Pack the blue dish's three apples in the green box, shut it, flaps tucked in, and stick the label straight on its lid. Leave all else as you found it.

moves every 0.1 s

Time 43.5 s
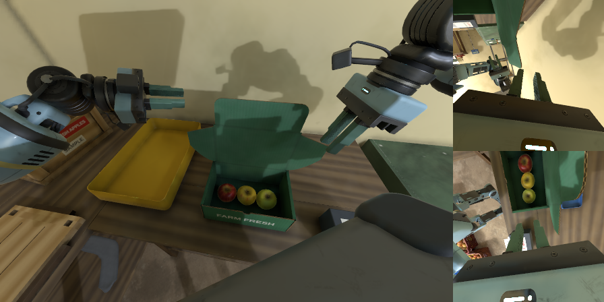C546 R552557307475597497508506600022e632537285 L472543335594519529480460590022e388557254 E480546

R528504541506506506500 L500482538485478475500e504509502
R521509538504505505500 L495485539485477476500e503504502
R515511531503503504500 L492489538485477477500e502495503
R507507518 L489491536484478479500
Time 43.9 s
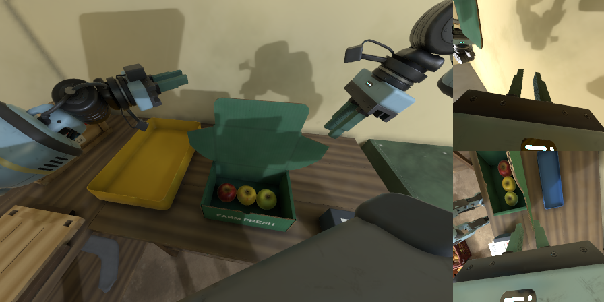C546 R562560324466594505515500599022e637540278 L469536353579494561439500579022e389558255 E480546

L488495534483478480500
L488498530483479482500
L488501526483479484500e505437504
R500500500 L488505523481479486500e514430505
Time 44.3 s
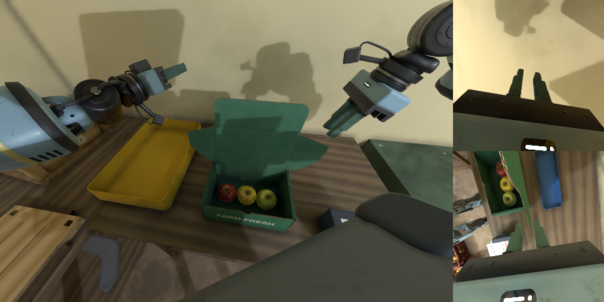C546 R562560324467594505515500599022e637540278 L465536365555495583424537553022e390540257 E480546

Re499500500 L488509520479479488500e523432505
L492511515477480490500e532434504
L496513509475481491500
L499513503475482492500
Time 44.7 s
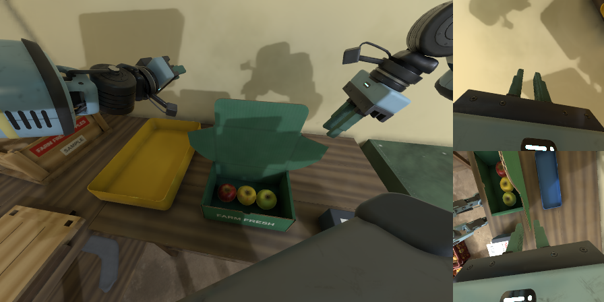C546 R562561324467594505515500599022e637540278 L463542371531519593423562513022e402513259 E480546

L502513497476484494500
L503509495482489496500
L503505495489494498500
L502504496493497499500
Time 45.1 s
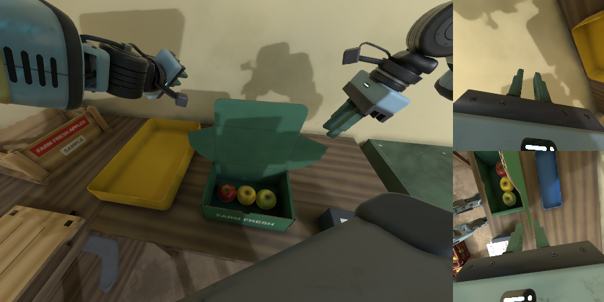C546 R562561324467594505515500599022e636540278 L464545369520539590426566488022e420495257 E480546

L502503497495498499500
L503503497495498499500
L502503497495498499500
L502503497494498499500
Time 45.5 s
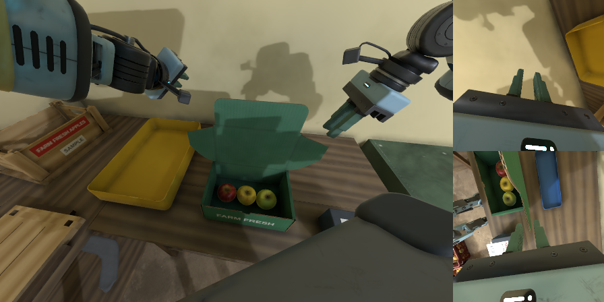C546 R562561324467594505515500599022e637540278 L465546368518545587428567481022e427490256 E480546

L502502497494498498500
L502501497495497499500e523491495
L501503497495497499500
R500500500 L502503496495498499500
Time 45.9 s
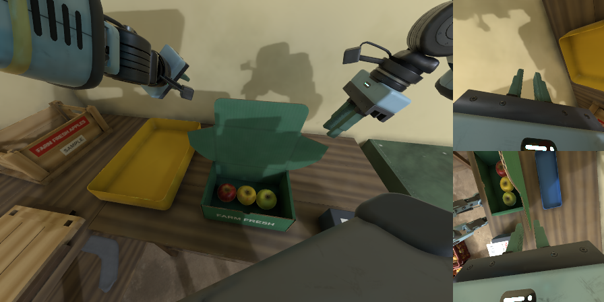C546 R562560324467594505515500599022e637540278 L466547367516551584430566473022e437486254 E480546

L502502496494497498500
L503504494492497498500e495501501
L504507493491497498500
L505506492492497498500
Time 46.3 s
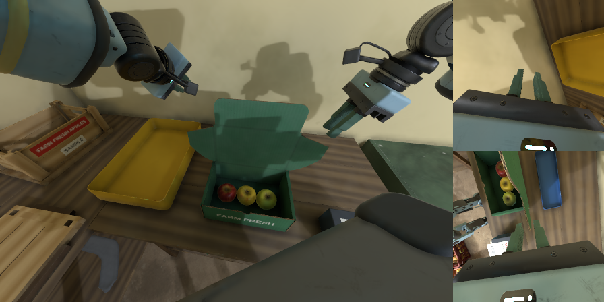C546 R562561324467594505515500599022e637540278 L467549364514560579434565463022e435486254 E480546

L503505493492497497500
L503504493492497497500
L504505493491497497500
L507507488486495495500e484515508
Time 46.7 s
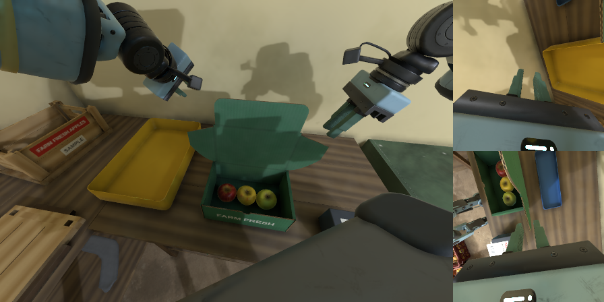C546 R562561324467594505515500599022e637540278 L469551361514569571439562451022e430489256 E480546

L509511480478491492500e480524514
L509514475473489490500e484527516
L509513474472489489500
L508514474471488489500
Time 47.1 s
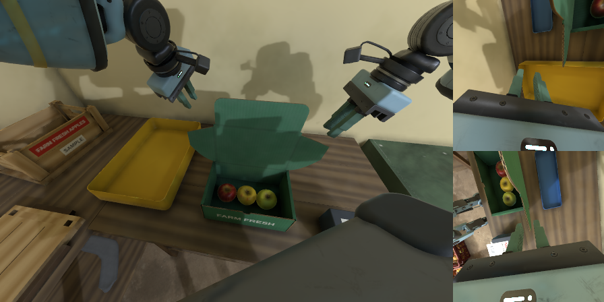C546 R562560324467594505515500599022e637540278 L472555352516587546454548425022e424499262 E480546

L507514473470487488500
L506515474469487488500
L504514476470487488500
L503511481475489491500
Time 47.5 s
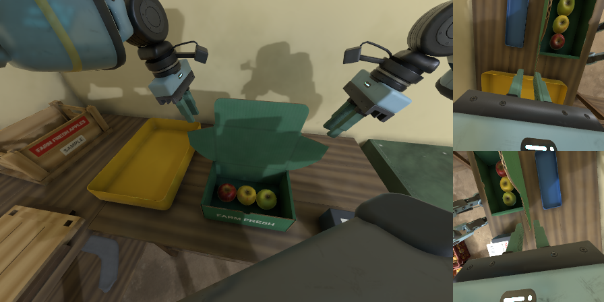C546 R562560324467594505515500599022e637540278 L475561341528596508477515404022e426509268 E480546

L501507488483492494500
L501503493491495497500
L500502497496498499500
hold
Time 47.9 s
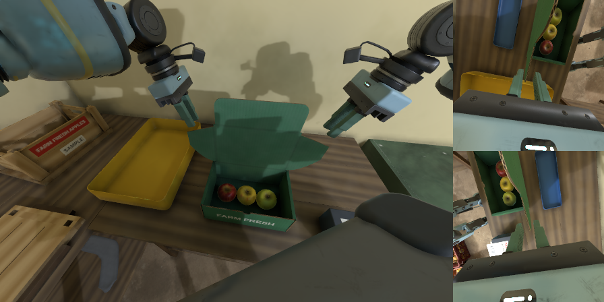C546 R562560324467594505515500599022e637540278 L475563338534594495485500401022e427513270 E480546

hold
hold
R499500501
R498500502 L498500501 B499501498
R497500503 L497500501500499500500 B498501496
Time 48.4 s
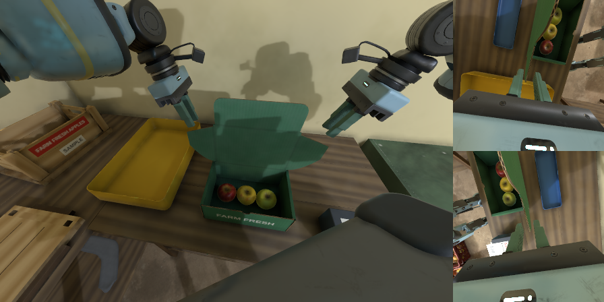C546 R562560325467594505515500599022e636540278 L475563338534594494485500401022e427514270 E480546

R496500504500499500500 L495500501 B498501494
R495500505500498501500 L494499501501499500500 B497502493
R493501508500498501500 L492500502500498500500 B497502492
R491500508500498500500 L490500502500498500500 B496503490
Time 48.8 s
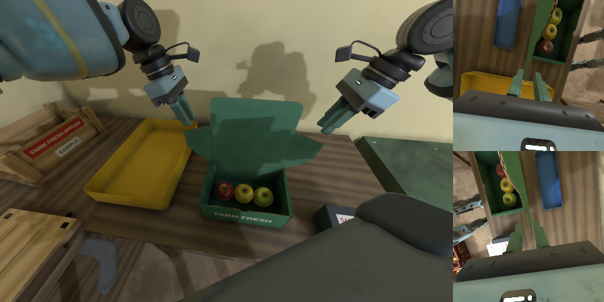C546 R559560327466594504512500599022e635540282 L472563338534594495488500401022e425514270 E480546

R491500509500498499500 L489500502500498500500 B495503488
R490500511500497500500 L489500502500497500500 B495504486
R488500511500497500500 L488500502500497500500 B495504485
R487500512500497500500e490495513 L486500503500497500500 B494504484
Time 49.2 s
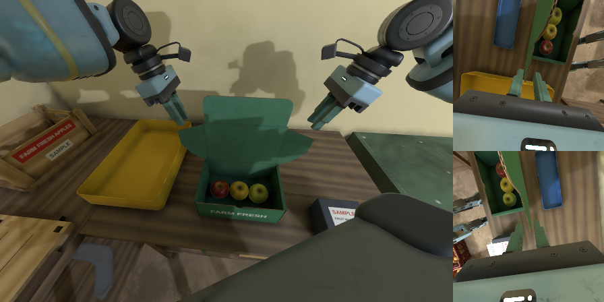C546 R554561332466594502508500600022e630539288 L467563339534594497492500400022e422514269 E480546

R486500513500496500500e488494514 L484500503500496500500 B493504483
R485500514501496500500e487495514 L484499502500496500500 B493504481
R484501514500496500500 L483501502500496500500 B492505480
R482499516500496500500 L482499503500496500500 B492506479
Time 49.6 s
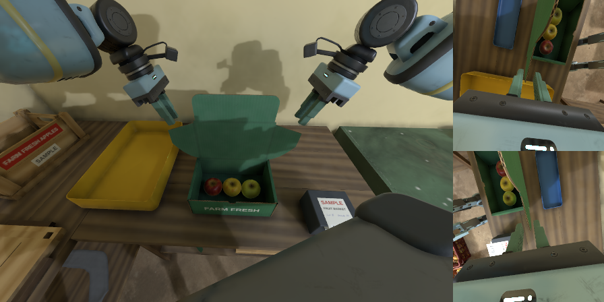C546 R547561338466594500502501600022e625537295 L459563340534594499498500400022e418514268 E480546

R481499515500496500500 L481499502500496500500 B492506479
R480500515501496500500 L480500501500495500500 B492506478
R480501516501496500500 L480500501500495500500 B491506477
R479501516500495500500 L480500501500495500500 B491506476
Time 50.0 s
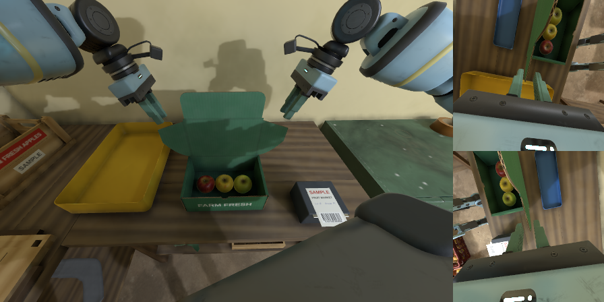C546 R538561345466594498495500600022e617536303 L451563341534594501505499400022e413515266 E480546

R478500515500495501500 L479500501500495500500e490498493 B491506476
R478500515500495501500 L478500501500495500500 B491506476
R478500515500496500500e479494515 L479500500500496500500 B491506476
R477500515500496500500 L479500499500496500500 B490506475
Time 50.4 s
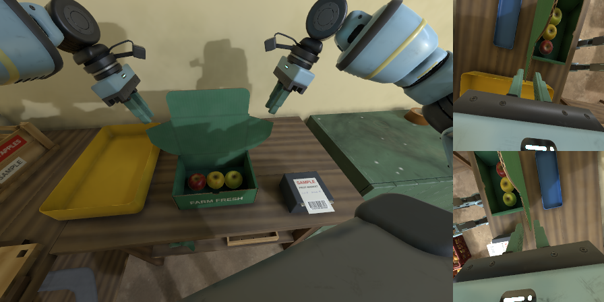C546 R529560351466594495488501599022e607534310 L442563341534594504512499401022e409514264 E480546

R477500514501495500500 L479500499500495500500 B491506475
R478501512501495500500 L479500499500495500500 B491506476
R477501513500495500500 L479500499500495500500 B491506477
R477501513500496500500 L480500498500495500500 B491506477
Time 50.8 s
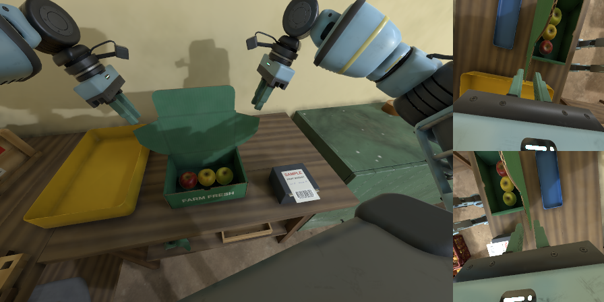C546 R520560356466594493481500598022e597533314 L434563340534594506518499402022e404515261 E480546

R478500512500496500500 L481500498501496501500e491496493 B491506477
R479500510500496500500 L481500498500496501500e493496492 B492506478
R479500510500496500500 L482500497500496500500 B492505479
R480501509501496500500 L483500497500496500500 B492505480
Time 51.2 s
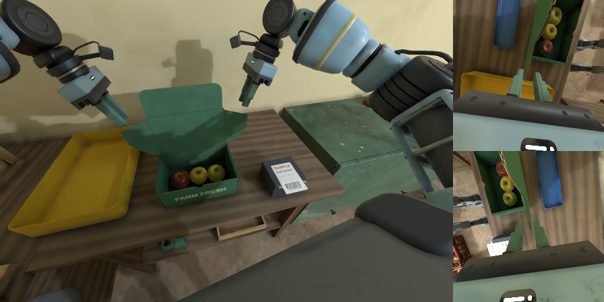C546 R509560361467594491475500597022e585532320 L424563339533594508525500403022e400514258 E480546

R481500508501496500500 L484499497500496500500 B493505481
R482500507500496500500 L485499497500496500500 B493505482
R483500507500497500500 L485500498500497500500 B494504484
R485501507500497500500 L487501498500497500500 B494504485
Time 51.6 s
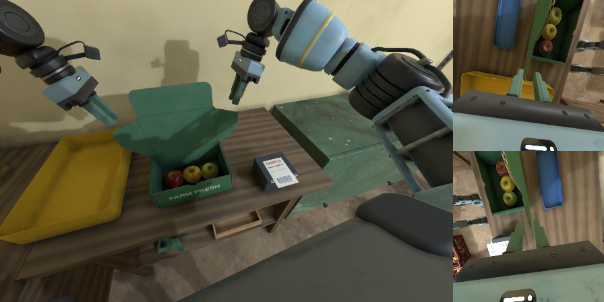C546 R502560364468594489469500595022e576532321 L418563338533594510530500405022e397514256 E480546

R487500506 L488500498500497500500 B495503486
R487500505500498500500 L489500497500498500500 B495503487
R489500504500498500500 L492500497500498500500 B496503489
R491501503500498500500 L493500498500498500500 B496502491
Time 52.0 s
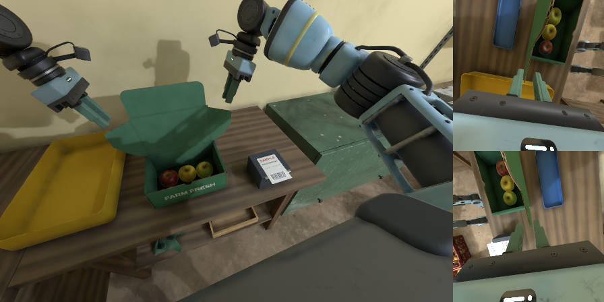C546 R497560366468594488467500594022e568531322 L414563337532594511533500406022e394515254 E480546

R492501503 L493500499e499497497 B497502493
R494500502501499500500 L496500499500499500500 B498501494
R496500501 L497500499 B499501496
R498500501500499500500 B499501498
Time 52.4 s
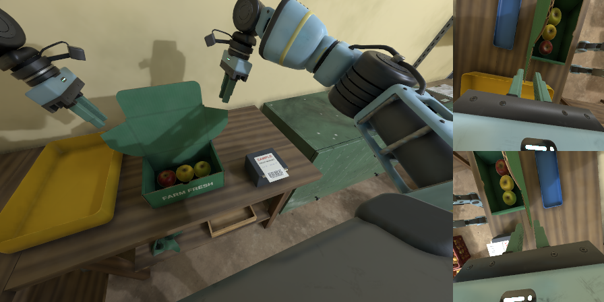C546 R494560367468594488465500594022e565531322 L412563336532594512535500406022e394514253 E480546

hold
hold
hold
hold
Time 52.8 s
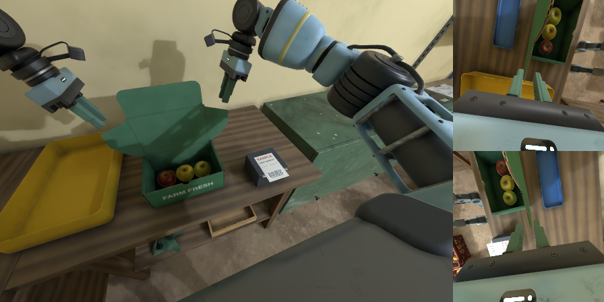C546 R494560367468594488464500593022e565531322 L412563336532594512535500406022e394514253 E480546

R494512499 L505512502
R489524498 L509523503
R488529498 L510527503
R491524498500500500495 L508522503500499500495
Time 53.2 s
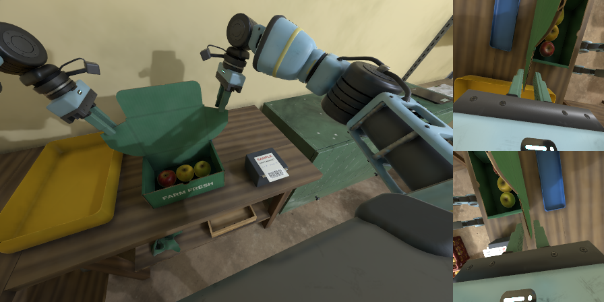C546 R490570366468594488464500593022e564535322 L415572337532594512535500406022e393517254 E480546

R494517497 L506517502
R497510498500500500495 L504510501501500500495
R499505500500500500495 Le501498501
L500501500500500500497
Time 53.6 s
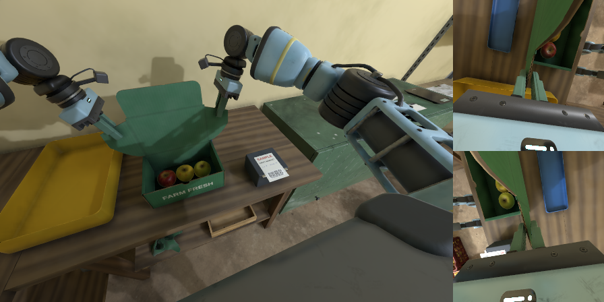C546 R489574366468594488464500593012e564538322 L417576338532594512535500407008e393518255 E480546

R500500500500500500497
L500500500500500500497
R500500500500500500497
L500500500500500500497
